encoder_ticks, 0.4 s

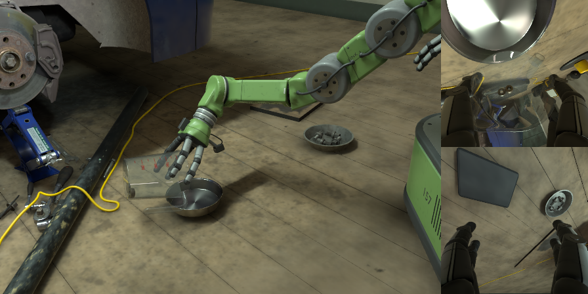R joints -33 -1 44 90 115 154 59, 468 58 277, 26 17 -95, -2 98 17, 126, tips 18 -74 147, 18 74 147, -18 74 147, -18 -74 147. L joints 63 42 -8 48 -25 -92 0, 159 790 114, -63 47 -62, -76 -53 37, 114, tips 19 67 148, 18 -63 149, -18 -65 149, -18 57 152. Torso joints 12. Camera -793 556 698, 88 10 -47, 9 -99 -5
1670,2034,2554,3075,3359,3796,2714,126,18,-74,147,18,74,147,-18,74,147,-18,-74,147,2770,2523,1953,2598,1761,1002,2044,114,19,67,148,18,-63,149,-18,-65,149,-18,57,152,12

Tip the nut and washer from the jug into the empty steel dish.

1670,2034,2553,3076,3360,3795,2714,126,18,-74,147,18,74,147,-18,74,147,-18,-74,147,2752,2491,1950,2621,1707,1023,2066,99,18,46,152,18,-27,152,-18,-37,152,-18,19,152,12
